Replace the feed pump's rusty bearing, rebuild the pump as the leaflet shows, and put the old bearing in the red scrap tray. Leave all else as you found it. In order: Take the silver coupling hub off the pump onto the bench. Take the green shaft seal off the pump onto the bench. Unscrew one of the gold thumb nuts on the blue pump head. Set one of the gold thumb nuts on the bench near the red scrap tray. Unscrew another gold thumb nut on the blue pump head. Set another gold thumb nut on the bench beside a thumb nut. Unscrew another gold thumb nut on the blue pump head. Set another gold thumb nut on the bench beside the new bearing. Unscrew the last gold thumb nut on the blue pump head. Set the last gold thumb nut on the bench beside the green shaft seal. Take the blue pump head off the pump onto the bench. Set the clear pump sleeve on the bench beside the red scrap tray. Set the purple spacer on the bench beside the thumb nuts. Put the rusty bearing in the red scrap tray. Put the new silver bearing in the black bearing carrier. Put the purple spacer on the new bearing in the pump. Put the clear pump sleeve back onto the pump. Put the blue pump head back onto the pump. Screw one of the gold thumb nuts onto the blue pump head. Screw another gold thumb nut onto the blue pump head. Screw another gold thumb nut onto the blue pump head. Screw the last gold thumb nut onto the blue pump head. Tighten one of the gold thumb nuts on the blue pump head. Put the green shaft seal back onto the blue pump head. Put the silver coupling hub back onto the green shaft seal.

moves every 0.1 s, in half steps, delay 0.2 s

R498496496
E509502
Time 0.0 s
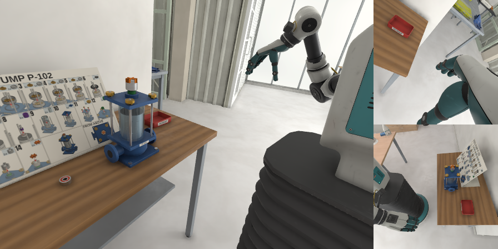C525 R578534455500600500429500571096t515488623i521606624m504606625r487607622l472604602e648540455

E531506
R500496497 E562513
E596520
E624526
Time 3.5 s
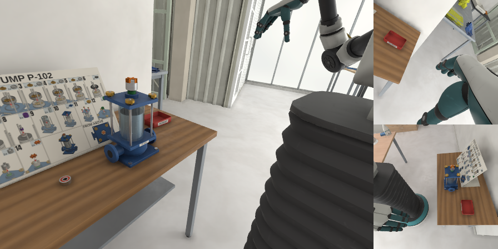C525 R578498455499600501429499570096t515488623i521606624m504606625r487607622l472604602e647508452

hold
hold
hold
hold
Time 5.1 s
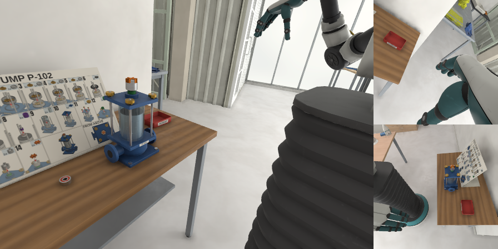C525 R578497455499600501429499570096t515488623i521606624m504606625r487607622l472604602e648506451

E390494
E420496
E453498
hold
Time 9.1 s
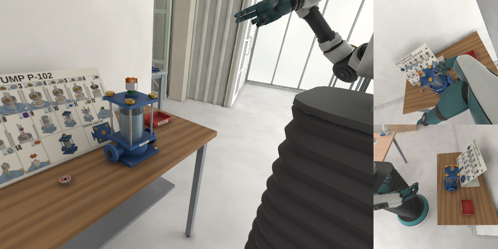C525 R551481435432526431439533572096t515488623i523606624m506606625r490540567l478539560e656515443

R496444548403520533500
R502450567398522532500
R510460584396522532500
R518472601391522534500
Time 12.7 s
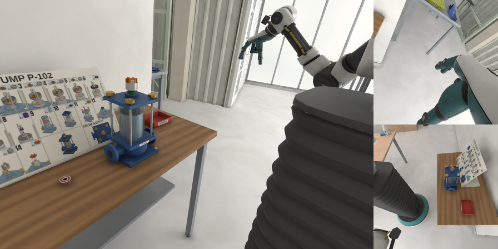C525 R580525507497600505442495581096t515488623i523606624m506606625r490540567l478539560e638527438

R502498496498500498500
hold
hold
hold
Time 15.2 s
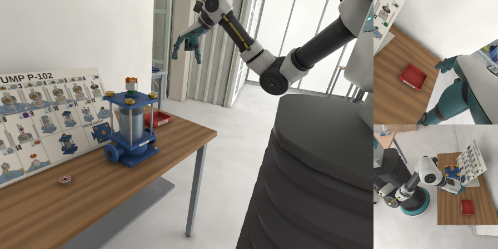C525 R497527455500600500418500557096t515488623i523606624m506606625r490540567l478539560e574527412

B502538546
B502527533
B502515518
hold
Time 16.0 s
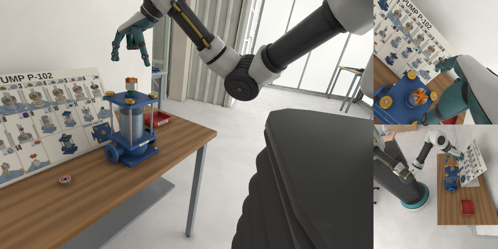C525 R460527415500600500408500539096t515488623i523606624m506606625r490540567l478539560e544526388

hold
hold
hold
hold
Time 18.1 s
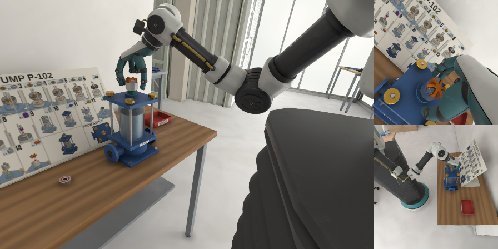C525 R460545415500600500408500540062t515509624i524585625m506586625r490540566l478540559e550533384

Rt500510500i500488500m500488500
Rt500510500i500495500m500490500
R501496498500498500500t500509500i500499500m500494500
R501496498500500500500t500504499i499496499m500498499
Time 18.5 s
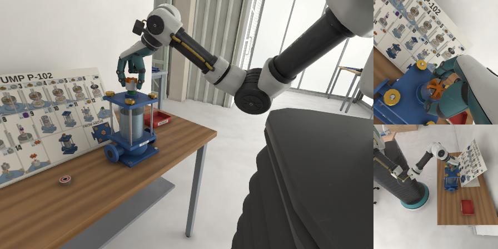C525 R460545415500600500408500540033t515522625i524570626m506570626r490540566l478540559e550534383

R501496498t501511497i499491498m499494497r500501498l501500498
R500486497t502518494i498488497m499490495r500500497
R500472497t502520494i498488497r500500497l501500497
R501458496t502521494i498487497m500490497r500500497
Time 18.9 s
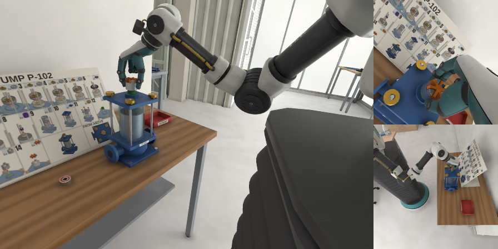C525 R460545415500600500408500540030t515523625i524568626m506568626r490540565l479540559e550534383

R499454494r500500497l500500498
R490460484r500500497l500500498
R477470471r500500497l500501498
R460486451
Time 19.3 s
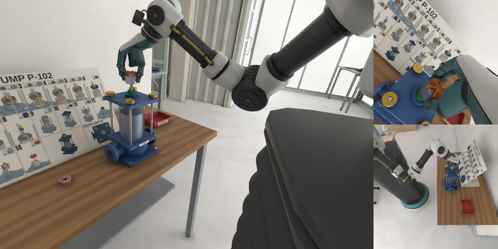C525 R460539415500600500408500540028t515524624i524568626m506566625r490540561l479540556e548532385

R449500440t501521494r500501498l500501498
R441522430
R441542430
R444562436r499501499l500501498
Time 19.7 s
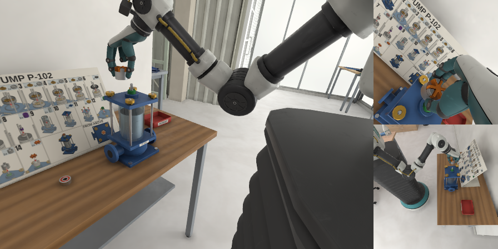C525 R454536408500600500408500540028t515524624i524568626m506566625r490540559l479541553e536534374

R453576443
R461588453
R469592459r500501499
R474598466
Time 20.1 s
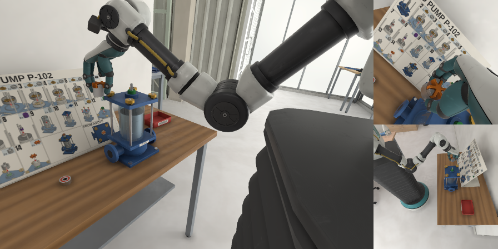C525 R441548394500600500408500540028t514524624i524567626m506566625r490542557l478542551e527537357

R479600472
R484604479
R488602483
R493602486
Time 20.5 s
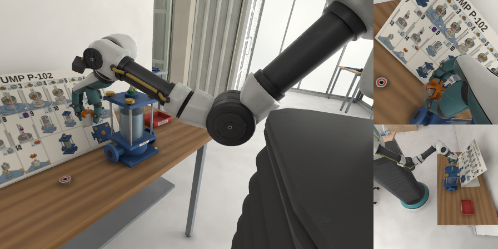C525 R435568387500600500408500540028t514524624i524567626m506566625r490542556l478542550e528540348

R495596491
R498584493500502503500
R500570497
R501558498
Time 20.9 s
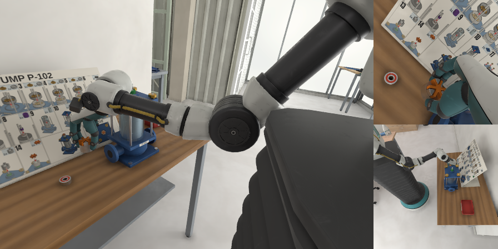C525 R433590385501600500408500540028t514524624i524567626m506566625r490542556l478542550e529541345

R501546498
R501532498
R501520498
R501506498
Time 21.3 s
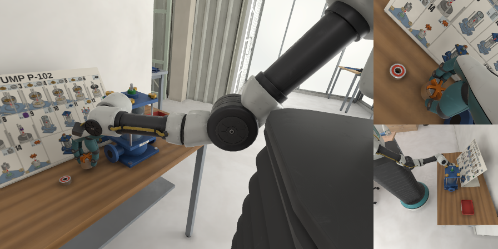C525 R432603384500600500409500541028t514524624i524567626m506566625r490542556l478542550e528541344

hold
Rt503520494i498487496r500501500
hold
hold
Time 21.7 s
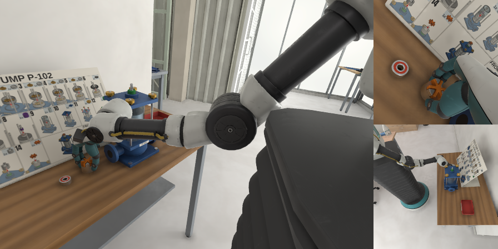C525 R432606384499600500409499541028t514524624i524567626m506566625r490542556l478542550e527540345

R501498498500498500500t501511498i499494498m500495498
Rt500501500i500501500m500501500
Rt500498500i500503500m500503500r500499500
R501494498t500497500i500504500m500505500
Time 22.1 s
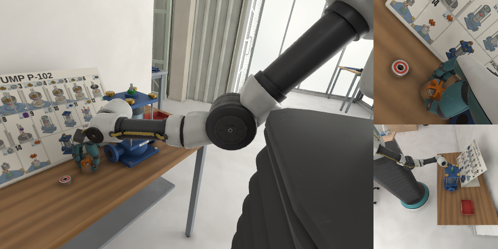C525 R432606384499600500409499540028t515523624i524567626m506566625r490543556l478542550e527540345

R501484498500502500500t500494500i500508500m500509500r500499502l500499501
R501468498i500506500m500507500r500500504l501498505
R503448497t500499500i500503500r500499503l500499504
R503430497r500498506l501498504
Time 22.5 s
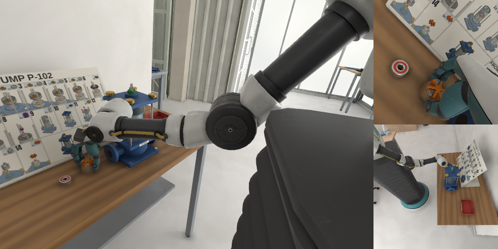C525 R432605384499600500409499540038t515519624i524573626m506572625r490542557l478542551e527540345

R503412500r500499505l500499504
R505400504m500499500r500499505l501499504
R510390510r500500502
R517386514502500501500r500500501
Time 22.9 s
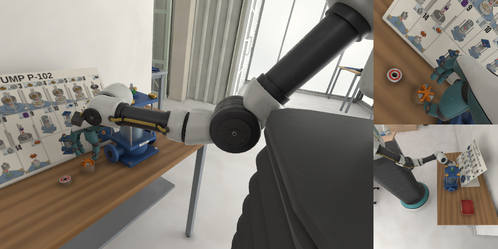C525 R433595384499600500409499541043t515518624i524576626m506576625r490540562l479539556e529542344

R522384521l500500501
R527388527
R533390535
R541394541
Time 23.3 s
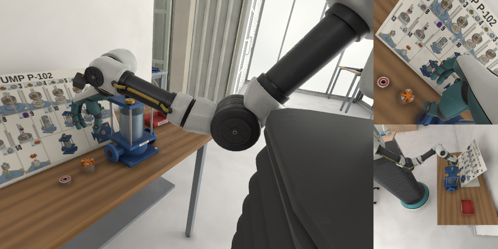C525 R436571387498600501409498541042t515518624i524576626m506575625r490540566l479539559e530542347

R547402549500500500500
R552410553502500501500
R557420560
R559434561
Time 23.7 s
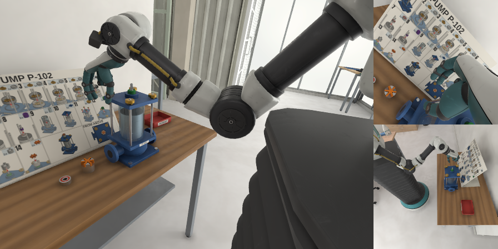C525 R443550396498600501409498541042t515518624i524576626m506575625r490540566l479539560e531539358

R557454557
R550474549
R539498537
R527520527
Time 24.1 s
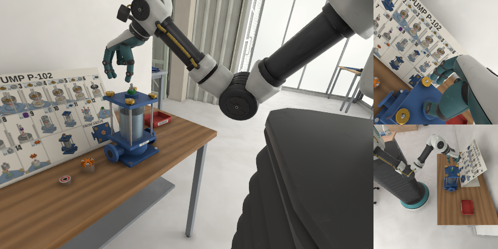C525 R454537408497600502409497541042t515518624i524576626m506575625r490540566l479539560e540535376

R515534513499500502500
R506540502
R500534497
R500524497
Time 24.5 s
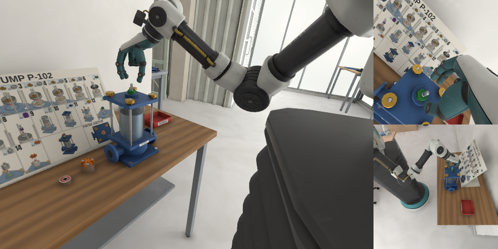C525 R460540415497600501409497541042t515518624i524576626m506575625r490540566l479539560e550533385

R500510497
hold
hold
hold
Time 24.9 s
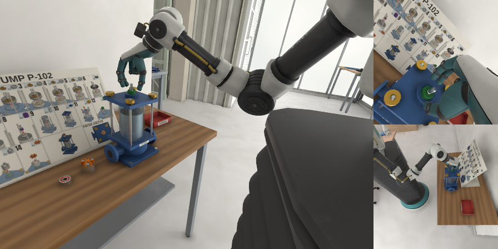C525 R460546415497600501409497541042t515518624i524576626m506575625r490540566l479539560e552534383

R501502498t500505500i500494500m500495500
R501506498501498498500
R501510498t500505500i500494500m500495500
R500510497t500504500m500497500
R501510496t500504499i499497499m500498499
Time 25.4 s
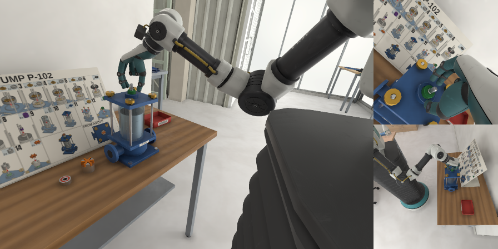C525 R460547415497600501409497541035t515522624i524571626m506571625r490540566l479539560e553535383

R501508496t500502500i500499500m500499500
R501504498t501506499i499496499m500497499l500500499
Rt501512497i499493498m500494498r500500497l501500498
Rt501516496i499491498m500492498l501500497
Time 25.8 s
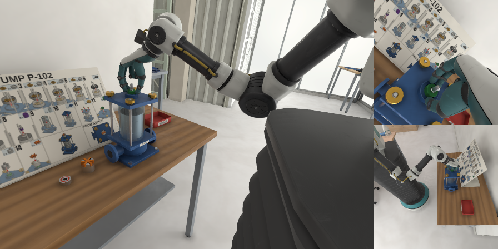C525 R460550415497600501408497540027t515526624i524567625m506568625r490540566l479539560e553535382

Rt501507498i500494499m500497500r500500497
Rt500499500i500498500m500503501r500500497l501500497
R500500497t500502499i500497499m500501500r500500497l500500498
R500498497500498500500i499496499r500501498l500501499
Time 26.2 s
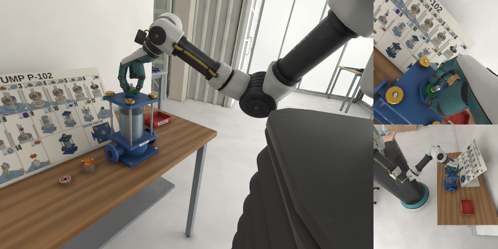C525 R460550415497600502408497540021t515529624i524567625m506563624r490540563l479539557e553535382

hold
R501496498500502500500l500501500
hold
hold
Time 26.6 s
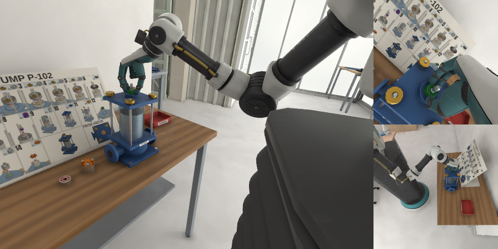C525 R460550415497600502408497539022t515528623i523566625m506564624r490541560l479540555e553535382

Rt500505499m500499500
R500492497r499501498l500501498
R500490497t500503500
R500488497
R501486498t501505499m500499500
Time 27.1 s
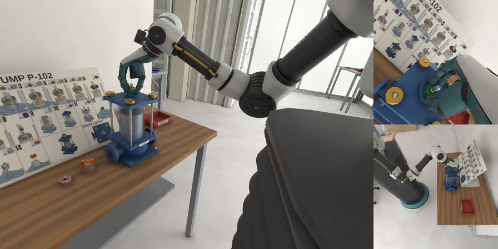C525 R460549415497600501409497541021t515529623i523565625m506564624r490541560l479540554e553535382

R503482497t501507499i500496500m500498500r500501499l500500499
R503476497t501505499i500497500m500499500
R500472497500498500500t500506499i500496499m500498499r500501498
R500476497i499495498l500501499
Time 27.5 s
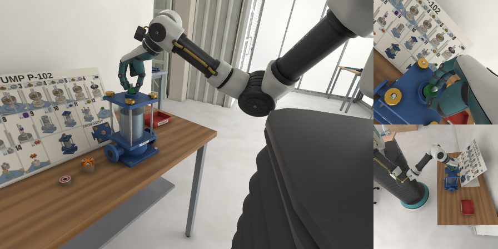C525 R460547415497600501409497541020t515529624i523565625m506564624r490542558l478541553e553535383

Rt500508498i499493498m500496499
R501494498t501508498i499494499
hold
Rt501509498
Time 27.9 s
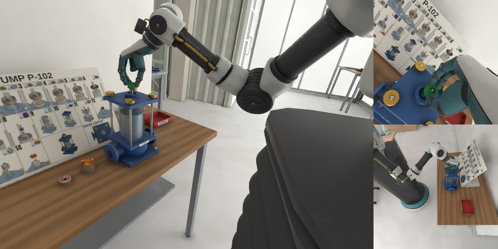C525 R460544415497600501408497540019t515529624i524564625m506563624r490543556l478542551e552533384

R500494497
R500484497
R500470497
R500452497t502510497
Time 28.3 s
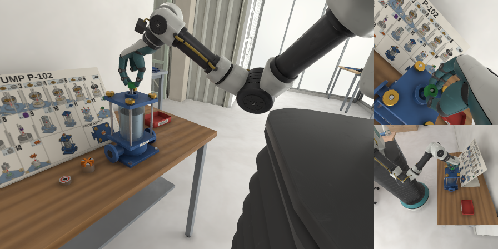C525 R460544415497600501408497540019t515529624i524564626m506563624r490543556l478542551e552533384

R492436494500498500500t502511497i499493498m500496499
R470426489500494500500
R448430481500490500500t501511497m500495498
R426444470500488500500
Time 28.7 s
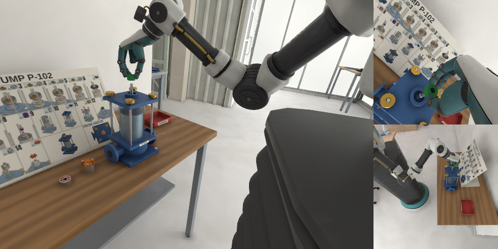C525 R460535415497600501408497540019t515530624i524564626m506563625r490543556l478542551e548531386

R413460457498486499500i499492498
R417486447498486499500t501512497
R431510438500486500500
R455538432500486500500t501513497
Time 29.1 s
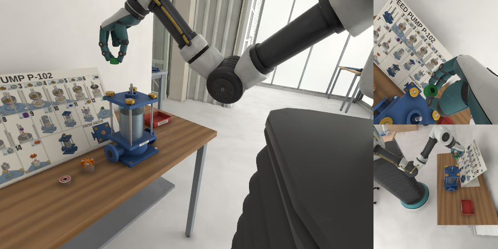C525 R448525411497600500406497533018t516530624i524564626m506562624r490543556l478542551e527526377

R476556428500484500500
R497574431500482500500t501514496
R513580433500482500500
R528586440500482500500
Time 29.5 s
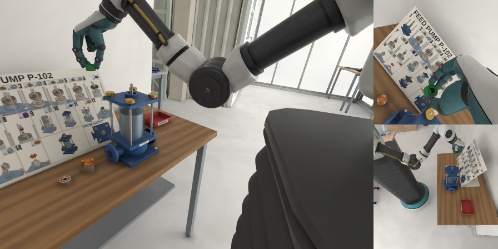C525 R435531397499600499403499522018t515530624i524564626m506562624r490543556l478542551e519527365

R534590445497480500500
R538592454497480500500
R540594458497480500500
R540596461498482499500
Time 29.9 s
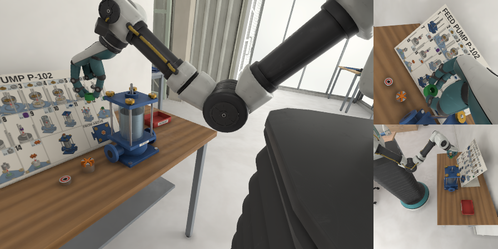C525 R439549385499600499400499509018t515530624i524564626m506562624r490543556l478542551e528538357

R538596466498482499500
R536598472498482499500
R533602475498484499500
R527598480497488500500
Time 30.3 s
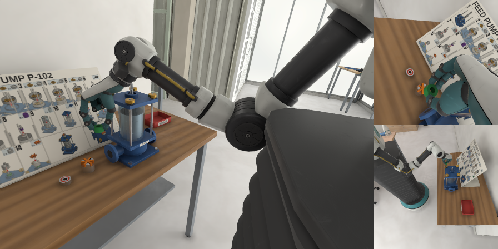C525 R447569377500600497400499496018t515530624i524564626m506562624r490543556l478542551e541546353

R520594485499488502500
R515582491500490500500
R509572495500494500500
R505560497500496500500
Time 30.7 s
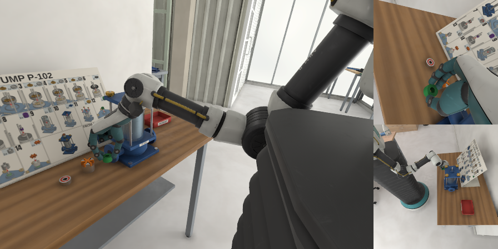C525 R452587374500600496401500487018t515530624i524564626m506562624r490543556l478542551e549549351

R503548497
R500532497
R500520497
R501508498
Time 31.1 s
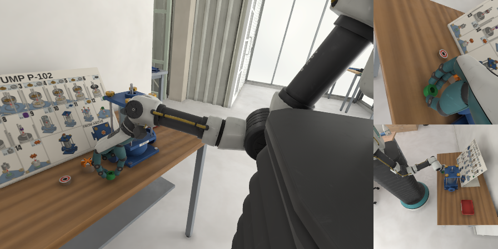C525 R454603373501600496402500482018t515530624i524564626m506562624r490543556l478542551e549549350

hold
hold
Rt501507498i499496499m500497499
R501500498500498500500t500499500i500499500m500499500
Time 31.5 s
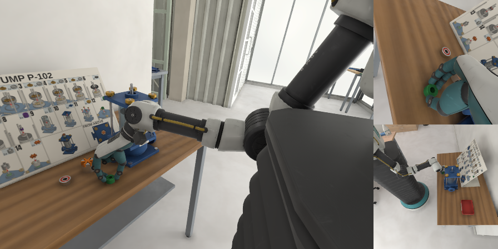C525 R454606373500600496402500482018t515530624i524564626m506562624r490543556l478542551e549549350

Rt500498500i500502500m500502500
R501498498501500498500t500497500i500505500m500505500
R501484498t500490500i500512499m500512500r500499502l500499501
R501468498500502500500r500500504l501498505
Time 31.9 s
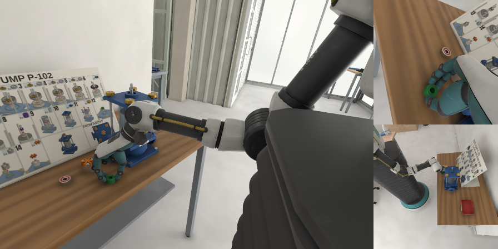C525 R454606373500600496402499481021t515528624i524565626m506563624r490543556l478542551e549549350

R501446498500506500500t500494500i500506500m500507501r500499504l501499503
R504428498500512500500i500501500l501498503
R510408498500520500500r500497504l501498503
R518396497501526498500r500498504
